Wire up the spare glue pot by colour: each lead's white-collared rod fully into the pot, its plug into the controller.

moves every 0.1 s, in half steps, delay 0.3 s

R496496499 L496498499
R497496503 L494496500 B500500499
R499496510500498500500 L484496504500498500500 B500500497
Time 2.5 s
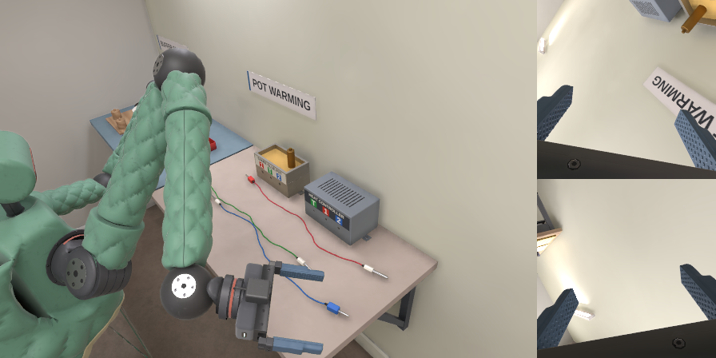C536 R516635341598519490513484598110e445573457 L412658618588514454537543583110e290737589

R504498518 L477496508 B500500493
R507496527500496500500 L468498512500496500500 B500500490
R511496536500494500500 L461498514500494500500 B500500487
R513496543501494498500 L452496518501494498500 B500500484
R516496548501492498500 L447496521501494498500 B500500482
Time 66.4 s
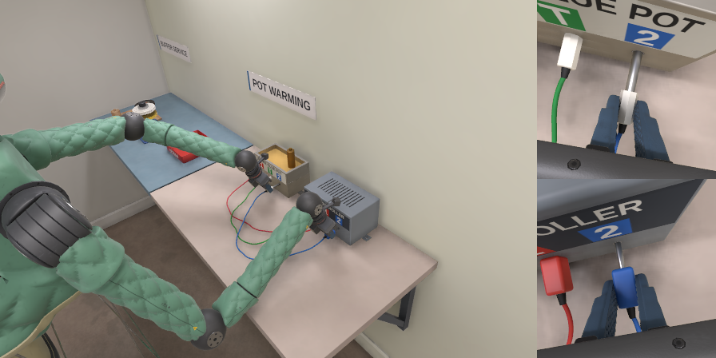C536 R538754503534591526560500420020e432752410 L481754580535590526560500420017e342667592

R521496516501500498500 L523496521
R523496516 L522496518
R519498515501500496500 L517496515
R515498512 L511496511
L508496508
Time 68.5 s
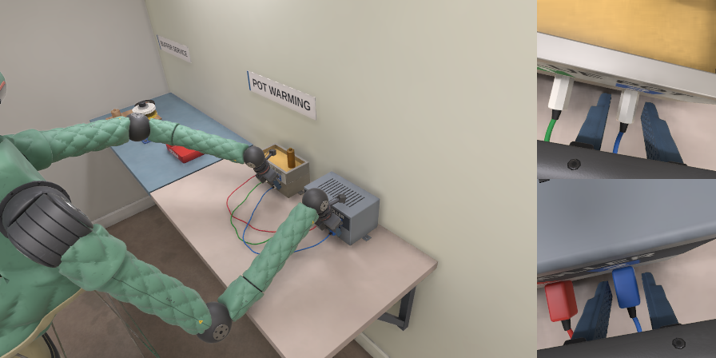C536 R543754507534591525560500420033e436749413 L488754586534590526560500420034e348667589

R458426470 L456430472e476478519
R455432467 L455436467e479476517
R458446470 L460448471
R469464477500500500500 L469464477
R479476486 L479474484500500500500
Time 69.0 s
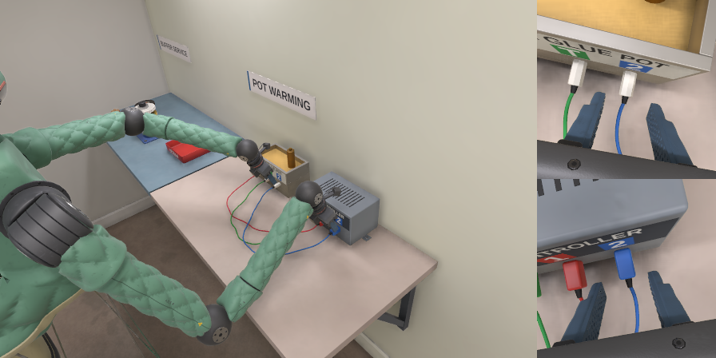C536 R538743503534591525560500420046e436750411 L483743582534590526560500420046e342661594

R486484492 L486482490
R491488495 L491488495
R492492498 L492494498
R494494498
hold
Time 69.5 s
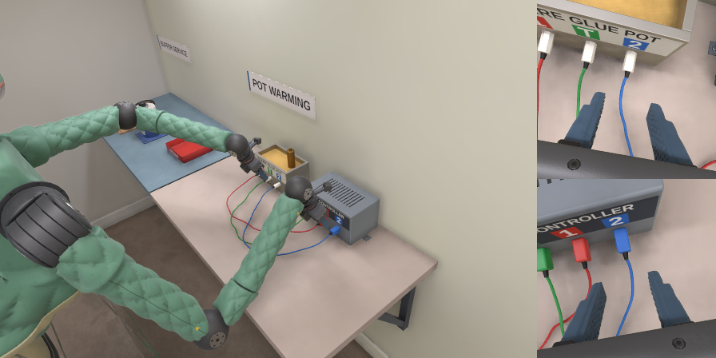C536 R530732497534591525560500420046e435751409 L475732575535590526560500420046e337657598

hold
hold
hold
hold
hold
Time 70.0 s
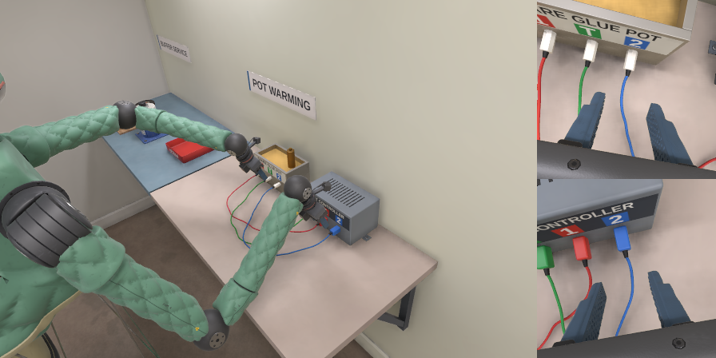C536 R529731496534591525560500420046e435751408 L474731575535590526560500420046e337656598

hold
hold
hold
hold
hold
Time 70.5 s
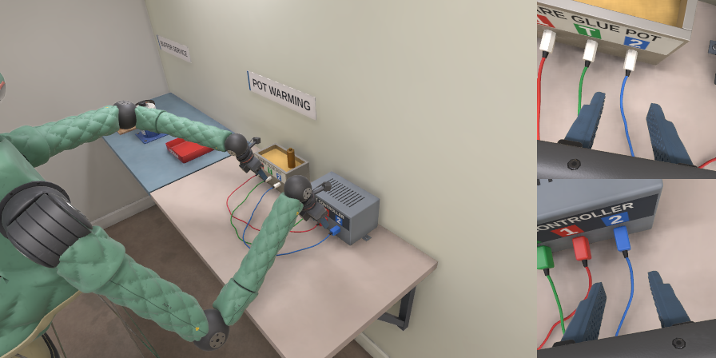C536 R529731496534591525560500420046e435751408 L474731575534590526560500420046e337656598

done
